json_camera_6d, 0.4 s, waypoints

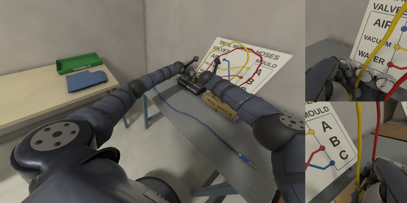R 422 -80 635, 34 4 94, 88 34 -33, 5, tips 18 32 107, 18 61 108, 7 44 75, -10 40 66, -21 39 59. L 319 -183 755, 71 54 46, -18 76 -62, 0, tips 18 -37 105, 19 -52 107, 6 -45 62, -10 -43 56, -22 -42 51. Base. Camera 507, 0 -70 -72
{"right": {"position": [0.422, -0.080, 0.635], "rotation": [0.338, -0.938, -0.081, 0.877, 0.345, -0.334], "gripper": 0.005, "thumb": [0.018, 0.032, 0.107], "index": [0.018, 0.061, 0.108], "middle": [0.007, 0.044, 0.075], "ring": [-0.010, 0.040, 0.066], "little": [-0.021, 0.039, 0.059]}, "left": {"position": [0.319, -0.183, 0.755], "rotation": [0.685, -0.355, -0.636, -0.182, 0.762, -0.622], "gripper": 0.000, "thumb": [0.018, -0.037, 0.105], "index": [0.019, -0.052, 0.107], "middle": [0.006, -0.045, 0.062], "ring": [-0.010, -0.043, 0.056], "little": [-0.022, -0.042, 0.051]}, "base": [0.000, 0.000, 0.000]}

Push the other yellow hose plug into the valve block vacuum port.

{"right": {"position": [0.420, -0.080, 0.637], "rotation": [0.338, -0.938, -0.079, 0.877, 0.344, -0.335], "gripper": 0.000, "thumb": [0.018, 0.037, 0.104], "index": [0.019, 0.053, 0.105], "middle": [0.007, 0.044, 0.073], "ring": [-0.010, 0.040, 0.065], "little": [-0.021, 0.039, 0.059]}, "left": {"position": [0.320, -0.180, 0.759], "rotation": [0.688, -0.355, -0.633, -0.182, 0.760, -0.624], "gripper": 0.000, "thumb": [0.021, -0.062, 0.087], "index": [0.024, -0.029, 0.089], "middle": [0.006, -0.045, 0.062], "ring": [-0.010, -0.043, 0.056], "little": [-0.022, -0.042, 0.051]}, "base": [0.000, 0.000, 0.000]}
